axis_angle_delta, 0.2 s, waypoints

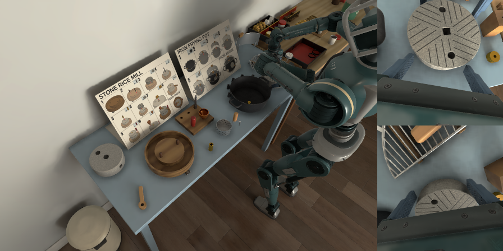R 475 -181 39, -9 3 -100, -34 -94 0, 110. L 347 -134 32, 59 -23 -77, -36 -93 1, 110. Base. Camera -40 1002 1032, 43 -42 -80, -69 -72 1

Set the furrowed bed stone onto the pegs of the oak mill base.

right position: -0.9 0.3 -0.6; rotation: -0.37 -0.51 0.77 0.6
left position: 0.8 -0.3 -0.6; rotation: 0.88 -0.48 -0.01 0.6
base: 0.0 0.0 0.0
